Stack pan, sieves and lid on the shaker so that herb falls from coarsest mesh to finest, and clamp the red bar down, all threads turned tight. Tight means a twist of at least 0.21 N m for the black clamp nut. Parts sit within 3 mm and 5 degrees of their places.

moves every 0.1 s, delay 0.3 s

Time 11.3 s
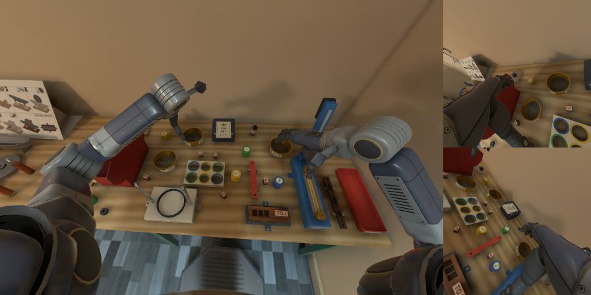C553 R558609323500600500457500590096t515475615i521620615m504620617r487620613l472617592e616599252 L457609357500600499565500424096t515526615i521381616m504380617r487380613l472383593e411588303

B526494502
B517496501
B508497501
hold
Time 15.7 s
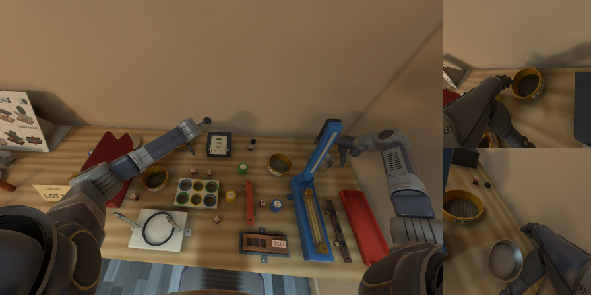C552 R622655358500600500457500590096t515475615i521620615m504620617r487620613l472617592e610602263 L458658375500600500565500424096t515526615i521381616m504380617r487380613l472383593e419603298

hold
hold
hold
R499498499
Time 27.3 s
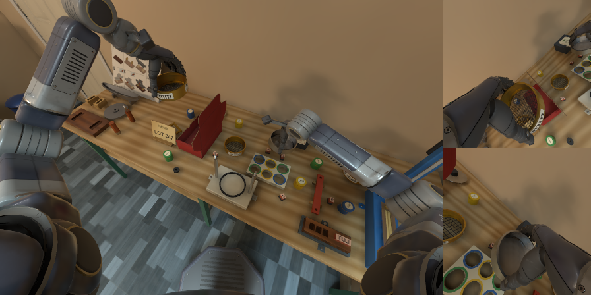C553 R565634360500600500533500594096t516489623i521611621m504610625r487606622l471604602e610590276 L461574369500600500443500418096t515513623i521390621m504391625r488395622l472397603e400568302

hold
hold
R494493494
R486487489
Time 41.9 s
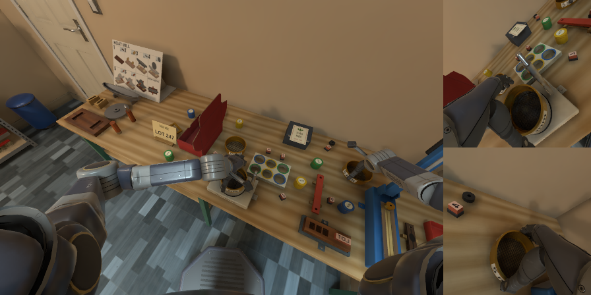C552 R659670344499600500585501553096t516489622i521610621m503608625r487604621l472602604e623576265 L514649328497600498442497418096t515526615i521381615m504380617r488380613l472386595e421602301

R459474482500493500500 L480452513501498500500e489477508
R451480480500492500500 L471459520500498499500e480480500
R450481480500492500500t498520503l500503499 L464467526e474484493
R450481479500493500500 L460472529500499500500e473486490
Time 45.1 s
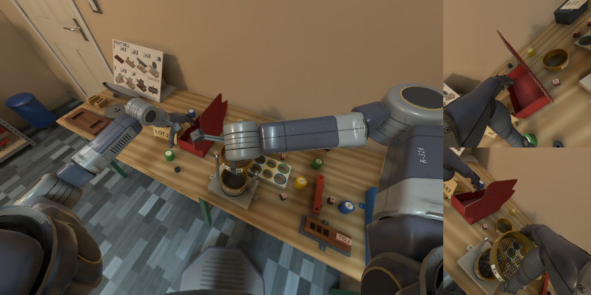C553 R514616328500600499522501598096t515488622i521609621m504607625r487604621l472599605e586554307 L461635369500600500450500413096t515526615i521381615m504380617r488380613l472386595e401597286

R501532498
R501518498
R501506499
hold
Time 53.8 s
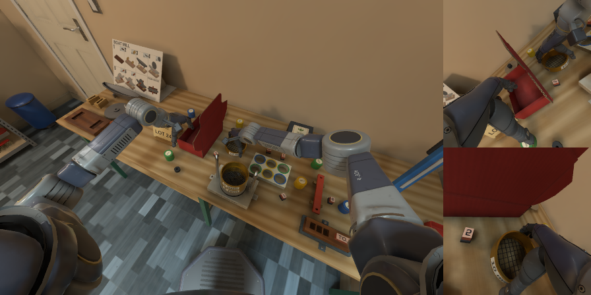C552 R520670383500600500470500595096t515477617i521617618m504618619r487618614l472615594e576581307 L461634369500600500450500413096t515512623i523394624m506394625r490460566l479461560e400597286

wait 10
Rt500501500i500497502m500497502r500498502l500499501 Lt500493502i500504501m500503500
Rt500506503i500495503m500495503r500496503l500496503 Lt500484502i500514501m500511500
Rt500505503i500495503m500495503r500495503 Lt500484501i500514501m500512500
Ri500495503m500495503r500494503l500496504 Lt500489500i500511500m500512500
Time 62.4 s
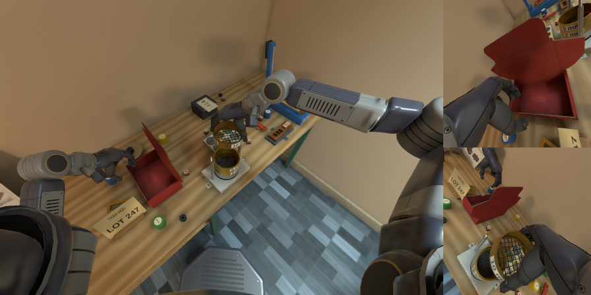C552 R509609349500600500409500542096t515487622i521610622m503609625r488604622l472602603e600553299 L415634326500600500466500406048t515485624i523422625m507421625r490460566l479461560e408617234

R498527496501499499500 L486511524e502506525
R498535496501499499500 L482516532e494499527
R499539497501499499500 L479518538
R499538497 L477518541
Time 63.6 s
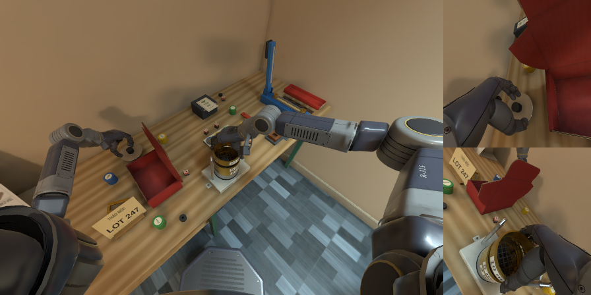C552 R508634347502600502409501541096t515486622i521610622m504609625r488604622l472602603e598564300 L392653365501600499467499406048t515485624i523422625m507421625r490460566l479461560e399609265

R501499498 L495502508
hold
hold
hold
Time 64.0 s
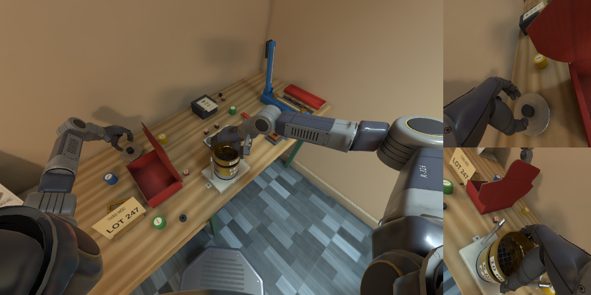C553 R508634347502600502409501541096t515486622i521610622m504609625r488604622l472602603e598564300 L387658376500600499467499406048t515485624i523422625m507421625r490460566l479461560e400602279

R501502499 L500506499
R502505499 L499513500t500493500i500503500m500503500r500500499
R501506499 L500516500t500498500i500502500m500502500r500501500
R501506498 L501515499t500492499i500504499m500504499r500500499l500500499
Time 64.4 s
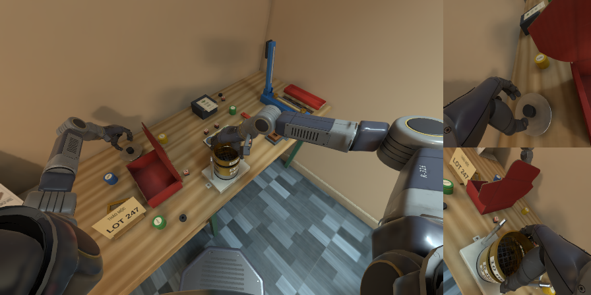C552 R508634347502600502409500541096t515486622i521610622m504609625r488604622l472602603e598564300 L386658376500600500467500405048t515485624i523422625m507421625r490460566l479461560e400602280

R501506498 L501514499t500502500i501500500m499500500r500500501l500501500
R501506498 L501512499r500499500
R501505499 L501509499i500499501m500499501l500500501
R501504499 L501507499
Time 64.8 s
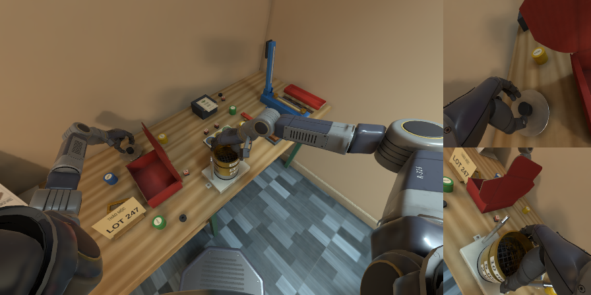C553 R508637347501600502409500541096t515486622i521610622m504609625r488604622l472602603e598566300 L386665377500600500467500405039t515479624i523425625m507425625r490460566l479461559e402602281

R501502499t498520503r501494501 L501505499
L501503498r500501500
hold
L501499499
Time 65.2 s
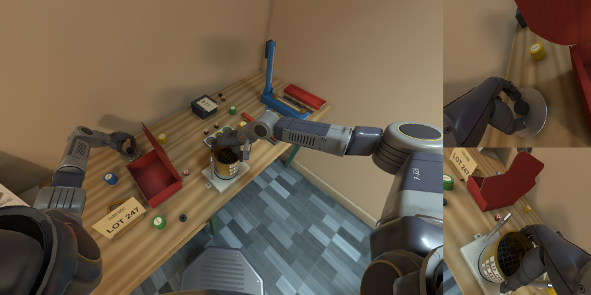C552 R508640347501600502409500541096t515486622i521610622m504609625r488604622l472602603e598568300 L386670377500600500467500405044t515483624i524424626m506424625r490459566l478461560e403603283

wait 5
L502498499
hold
hold
hold
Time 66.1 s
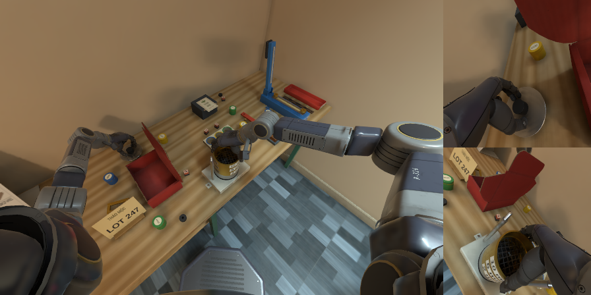C552 R508640347502600502409501541096t515486622i521610622m504609625r488604622l472602603e598568300 L386670377500600500467500405044t515483624i523424626m506424625r490460566l478461560e404603283

Rt498510502i499491503m500492501r500497501 Lt500495500i500506500m500505500
Rt500501500i500500501m500500501r500500501
Rt500499500i500501499m500501499r500502500l500502499 Li500506500m500505500
Rt500497499i500501499m500502498r500502499l500503498 Lt500496500i500506500m500505500
R501501498t500498499i500501498m500504497r500504498l500504497 Li500506500m500505500
Rt500496498i500506494m500507495r500508495l500507495 Lt500496500i500506500m500506500
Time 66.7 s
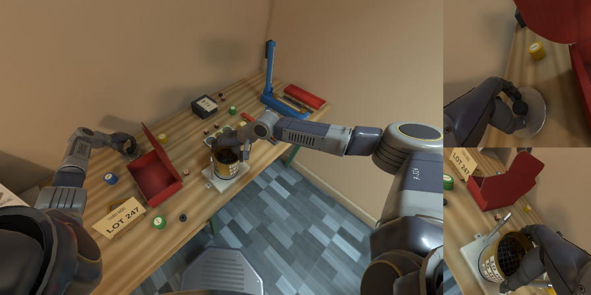C552 R508640347502600502409501541096t516486622i521613621m504610625r488605622l472602603e598568300 L386670377500600500467500405037t515480624i524428626m506427626r490460566l478461560e404603283

Rt500489493i500513487m500510492r500512493l500512491 Lt500496500i500501500m500506500
R501500499i500508491m500507495r500511493l500510493 Lt500501500m500506500
Rt498496496i500505496m500503498 Lt500494499i500505499m500502499l500500499
Rt500501499i500498503l499504496 Lt501483496i499511497m500506496r500499498l500500497
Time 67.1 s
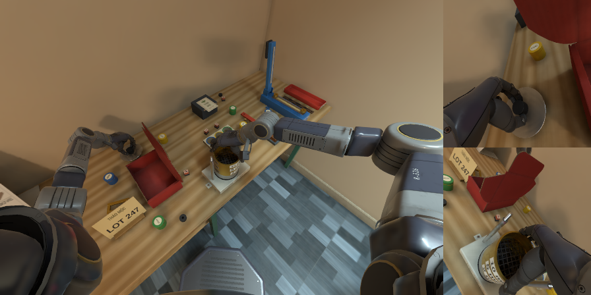C552 R508640347501600502409500541096t515481620i521616620m504614622r488609620l472605602e598568300 L386670377500600500467500405028t515477624i524434626m506433626r490460566l478461560e404603283

Ri500495505l499503497 Lt501482495r500500497l501500497
Lt502480495i498510497m499508497r500500497
R501495499 Lt502479495i498511497m499509497r500500497l501499497
R501487499t500501501 Lt502479494r500500497
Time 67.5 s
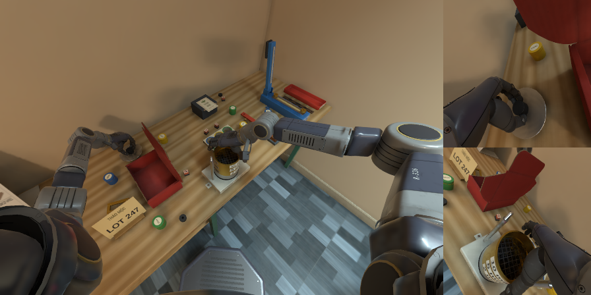C552 R508640347501600502409500541096t514473614i521624612m504620617r487620613l472614595e598568300 L386670377500600500467500405026t515476624i524436626m506436625r490460566l478461559e404603283

R501475499e502483501 L501494498i498512496m500509496r500500497l500500498
R501462499 L501487498t502478494m500510496r500500497l500500498e494495498
R508460495500501500500 L501475499500503500500l500500498
R521468488 L500461499500508500500t502477493i498513496r500499497l500499498
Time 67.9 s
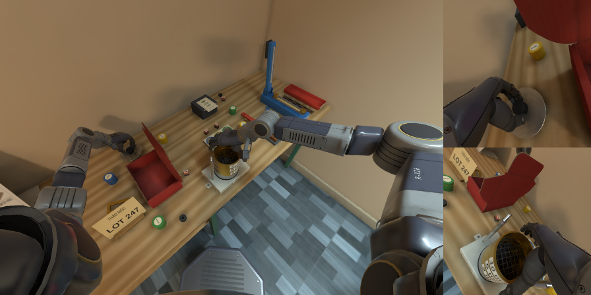C552 R508638347501600502409500541096t515474615i521619616m504620617r487620613l471617593e598567300 L386670377500600500467500405024t515475624i524436626m506436625r490460562l479460555e404603283

R533484483 L502453497500512500500t503474491i498514495m500511495l500499498
R541503480 L505449494500515500500t503472491i498515495m500513495
R545515478499500501500e532510466 L510454487500516500500r499499499l500499499
R546518478 L517463477500516500500e489497486
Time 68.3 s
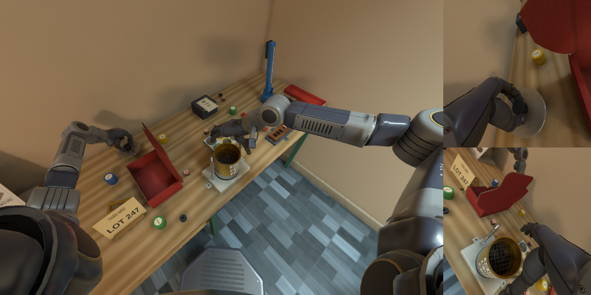C553 R513623345502600502409501542096t515474615i521619616m504620617r487620613l471617592e603558297 L386661377500600500462500407024t515475624i524436626m506436625r490460558l479460553e401601282

R545517478 L524475467500516499500t504472490r500499499e492505477
R544517477499501500500 L529486460500516499500e497512473
R545518477 L531494457500515500500e501517471
R546518479 L531496457500514500500r499499499
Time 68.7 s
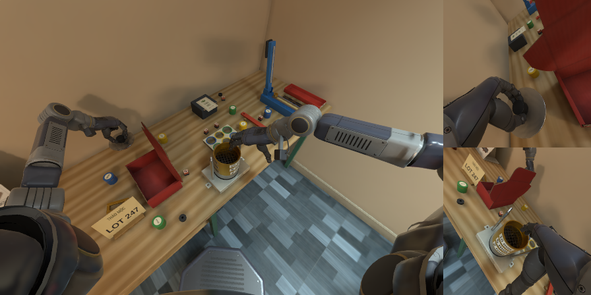C553 R531626336501600502409500542096t515474615i521619616m504620617r487620613l471617592e617560282 L390641371499600500442500418024t515475624i525437626m507436625r490459557l478458551e395596279

R545518479 L532496457499514499500
R545518478 L532496457499514499500
R545518478e506511458 L532497457499514499500
R545517478499501500500e503508461 L532497457499514499500
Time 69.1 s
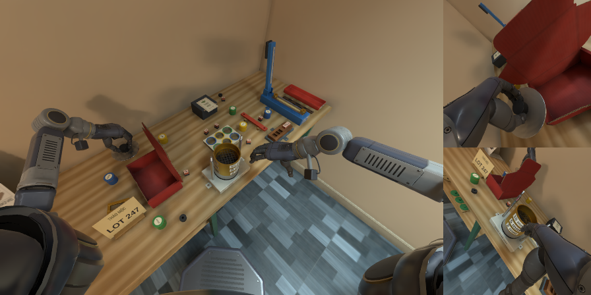C552 R550635327500600501410500543096t515474615i521619616m504620617r487620613l471617592e626566263 L402638354499600501425500434024t515475624i525436626m507436625r490458556l478458551e395604266

R544517479e500509463 L532496458500515499500e509512477
R542516480e498509467 L531496458500515500500e510511478
R534513483e498507475 L530497458499514500500e512512480
R525510488e498504485 L529497461499513499500e513511482
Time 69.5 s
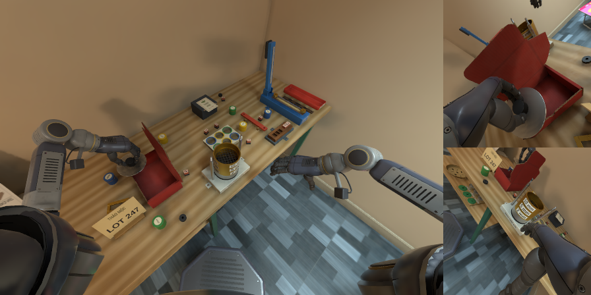C552 R569642318500600501410500543096t515474615i521619616m504620617r487620613l471617592e629572243 L415636336500600501413500451024t515475624i525436626m507436625r489458556l478458551e398611255

R514506493 L524497468499511499500
R506502497 L518498477499508499500
L511499486500504499500
hold
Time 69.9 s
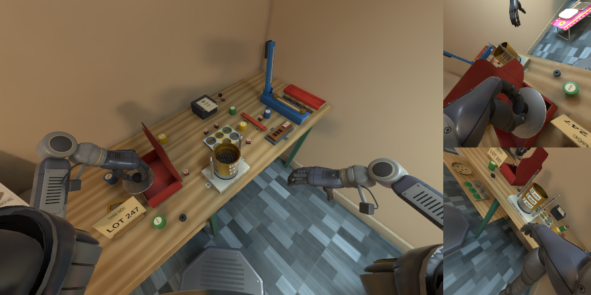C552 R584648311500600500410500543096t515474615i521619616m504620617r487620613l471617592e628575231 L428634319499600501405500470024t516474624i525436626m507436625r489458556l478458551e403616246

L500499498
hold
hold
hold
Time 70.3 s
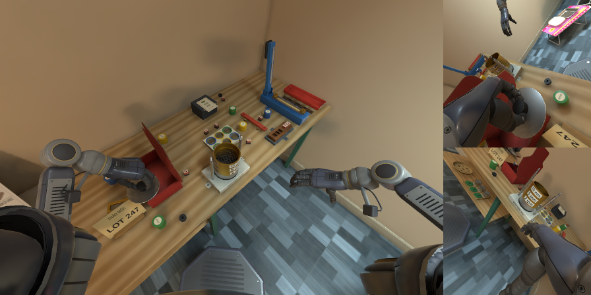C552 R586649310500600500410500543096t515474615i521619616m504620617r487620613l471617592e628575231 L433634312500600501403500477024t516474624i525436626m507436625r489458556l478458551e407618242

hold
L499501499
hold
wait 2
Lt504473490i496516494r500499500 B500498502
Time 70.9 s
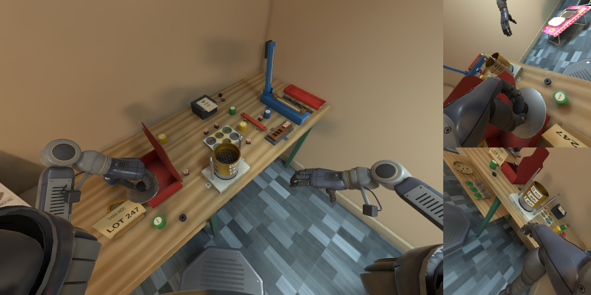C552 R586649310500600500410500543096t515474615i521619616m504620617r487620613l471617592e628575231 L433634312500600501403500477024t516474624i525436626m507436625r489458556l478458551e407618242

B502493508
B504487516
B506479525
B508472533
B511466541
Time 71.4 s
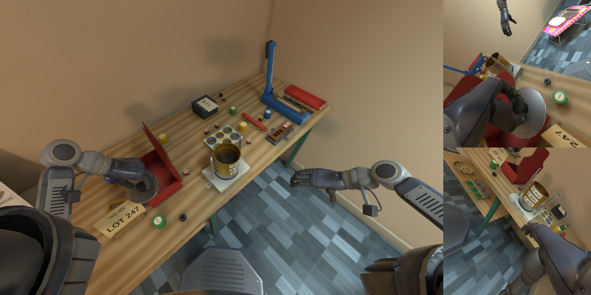C552 R586649310500600500410500543096t515474615i521619616m504620617r487620613l471617592e629575231 L433634312500600501403500477024t516475624i524436626m507436625r490457556l478458551e408618242

B513460548
B514454555
B516449561
B518445567
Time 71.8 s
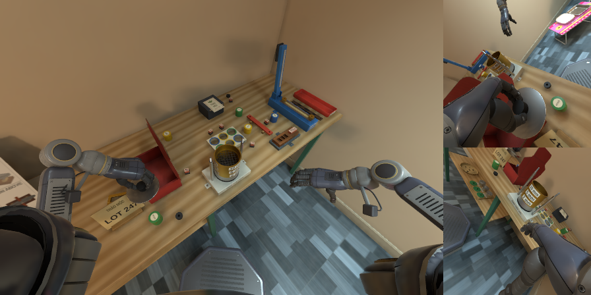C552 R586649311500600500410500543096t515474615i521619616m504620617r487620613l471617592e628575231 L433634312500600501403500477024t517475624i523436626m507436625r490457556l478458551e407618243

B520442571
B521439575
B522436578
B523434581
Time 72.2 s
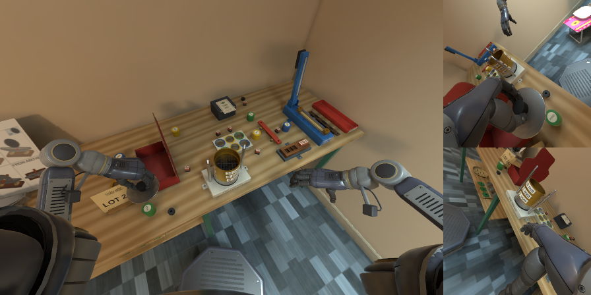C552 R586649311500600500410500543096t515474615i521619616m504620617r487620613l471617592e628575231 L433634312500600501403500477024t517475624i523436626m507436625r490457556l478458551e407618243

B523433582
Lt502472491 B523433582
B523433581
B523434580
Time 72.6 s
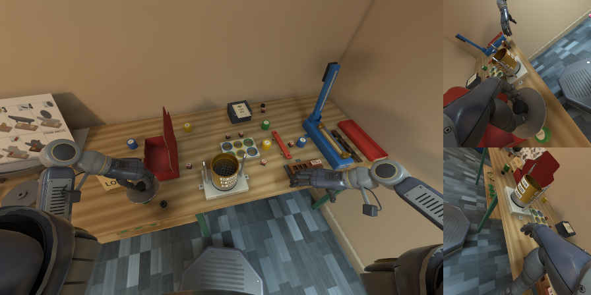C552 R586649311500600500410500543096t515474615i521619616m504620617r487620613l471617592e628575231 L433634312500600501403500477024t517475624i523436626m507436625r490457556l478458551e407618243

B522437578
B521439575
B519442570
B517446565
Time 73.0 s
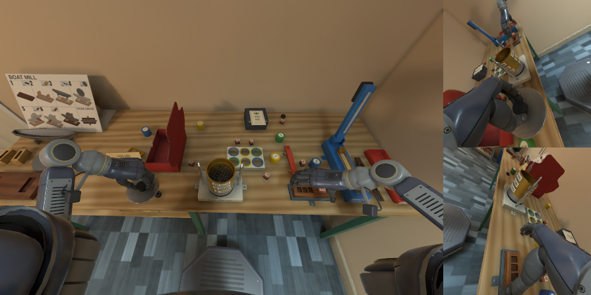C552 R586649311500600500410500543096t515474615i521619616m504620617r487620613l471617592e627575231 L433634312500600501403500477024t516475624i523436626m507436625r490457556l478458551e406618243

B516451560
B514456554
B512462546
B510468539
